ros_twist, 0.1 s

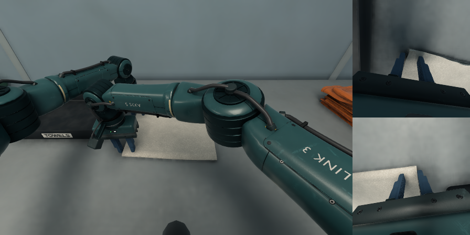R 474 159 823, 7 -8 -99, 0 100 -8, 30. L 657 153 824, 17 -11 -98, 1 -99 11, 30. Base. Head 0 40. Camera 114 0 1253, 77 0 -64, 0 -100 0

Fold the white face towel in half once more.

right_twist: {linear: {x: 0.000, y: 0.000, z: -0.011}, angular: {x: 0.00, y: 0.00, z: 0.00}}
right_gripper: {position: 0.030}
left_twist: {linear: {x: -0.001, y: -0.001, z: -0.012}, angular: {x: 0.00, y: 0.00, z: 0.00}}
left_gripper: {position: 0.030}
cmd_vel: {linear: {x: 0.000, y: 0.000}, angular: {z: 0.00}}
head: {pan: 0.00, tilt: 0.00}
